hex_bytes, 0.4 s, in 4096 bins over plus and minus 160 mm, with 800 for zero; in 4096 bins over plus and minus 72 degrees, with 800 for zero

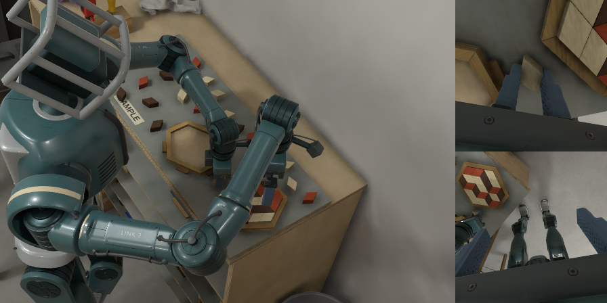R 179 1131 853, 0 100 0, -3 0 -100, 110. L 98 1492 1114, 0 100 1, 7 1 -100, 26. Base. Camera 1527, 6 77 63, 100 -8 0

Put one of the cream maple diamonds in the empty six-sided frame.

8008008008008008000007F07ED67E8007FF7E4CF9800800800
